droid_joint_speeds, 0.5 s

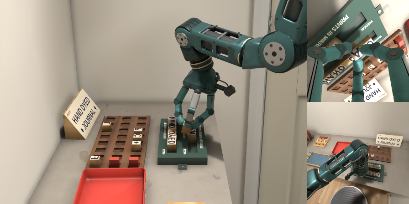R joints 64 8 89 -16 -110 -68, 249 -287 86, 36 8 -93, 93 -4 35, 20, tips 0 -20 152, 12 7 150, -19 11 152. Torso joints 826. Camera 713 736 601, -31 -87 -37, -94 35 -3

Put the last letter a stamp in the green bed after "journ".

[0.00, 0.29, -0.62, -0.08, 0.00, -0.32, 0.96, 0.000, 0.000, 0.000, 0.000, 0.000, 0.000, -0.002, -0.003, 0.001, 0.000]
